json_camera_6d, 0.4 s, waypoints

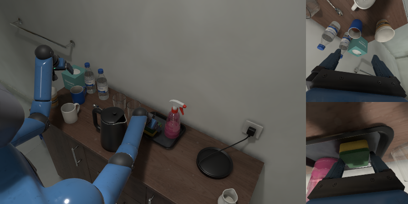R -2 137 1392, 26 34 90, -83 -39 39, 76. L -490 -164 1333, 1 26 97, -100 3 0, 94. Camera 1059, 4 -75 -67
{"right": {"position": [-0.002, 0.137, 1.392], "rotation": [-0.485, 0.856, -0.179, -0.833, -0.391, 0.391], "gripper": 0.076}, "left": {"position": [-0.490, -0.164, 1.333], "rotation": [0.027, 0.965, -0.262, -1.000, 0.029, 0.002], "gripper": 0.094}}

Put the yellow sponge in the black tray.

{"right": {"position": [-0.001, 0.116, 1.368], "rotation": [-0.474, 0.858, -0.198, -0.843, -0.378, 0.383], "gripper": 0.076}, "left": {"position": [-0.490, -0.164, 1.333], "rotation": [0.027, 0.965, -0.261, -1.000, 0.029, 0.002], "gripper": 0.094}}
